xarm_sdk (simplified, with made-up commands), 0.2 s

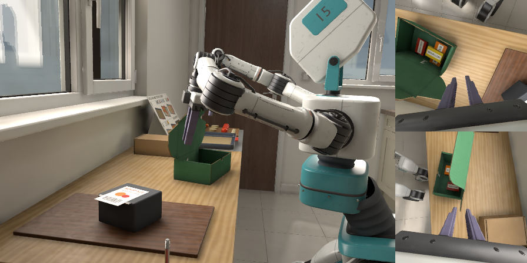R 591 -158 1006, 3 28 -96, 99 9 6, 26. L 490 195 954, 22 -3 -97, -62 77 -16, 26. Base. Camera -40 1168 1163, 45 -88 -16, -89 -46 3
right.set_servo_cartesian([591.2, -158.4, 1006.1, 176.7, -16.1, 95.9])
right.set_gripper_position(173)
left.set_servo_cartesian([489.6, 194.6, 954.1, -170.5, 8.8, -139.7])
left.set_gripper_position(171)
base.move(0.0, 0.0, 0.0)

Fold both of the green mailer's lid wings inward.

right.set_servo_cartesian([591.6, -158.8, 1005.9, 176.7, -16.1, 95.9])
left.set_servo_cartesian([501.5, 198.5, 972.2, -170.0, 1.8, -125.6])
base.move(-0.1, 0.0, 0.0)
